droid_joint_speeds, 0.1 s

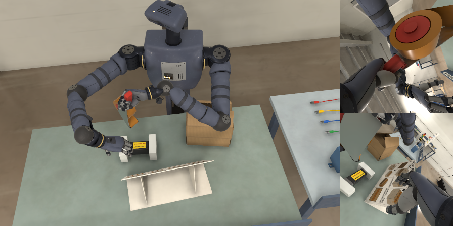R joints 87 44 -71 72 120 -95 -73, 555 -226 1096, -1 2 -100, -28 96 2, 78, tips 15 1 124, 21 93 125, 4 93 125, -12 94 122, -27 95 107. L joints 67 4 -62 119 27 -51 -34, 438 -214 1236, 85 -50 -18, 48 86 -16, 0, tips 40 -72 100, 19 -34 76, 5 -33 74, -9 -29 70, -20 -31 77. Torso joints 720. Base. Camera 1252 91 2273, -61 -7 -79, -6 100 -4

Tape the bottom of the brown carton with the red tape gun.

[0.00, 0.01, 0.00, 0.03, 0.00, 0.01, 0.02, 0.19, 0.000, 0.000, 0.000, 0.000, 0.000, 0.000, 0.000, 0.000, 0.000, 0.000, 0.000, 0.000, 0.000, 0.000, 0.000, 0.00, 0.00, 0.00, 0.02, -0.01, -0.01, 0.01, 1.00, 0.000, 0.000, 0.000, 0.000, 0.000, 0.000, 0.000, 0.000, 0.000, 0.000, 0.000, 0.000, 0.000, 0.000, 0.000, 0.000, -0.142, -0.003, 0.51]
